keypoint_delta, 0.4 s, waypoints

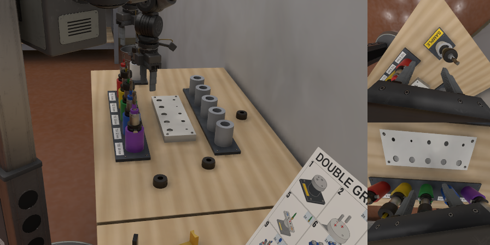R -93 585 1365, 0 100 -1, 48 -1 -88, 66. L -191 537 1691, -1 100 -1, 74 1 67, 66. Base. Camera 738, 3 47 88, 100 -6 0

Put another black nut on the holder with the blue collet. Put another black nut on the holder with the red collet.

R553535506456499441544499564 L536523532469500523532500480 B500500500
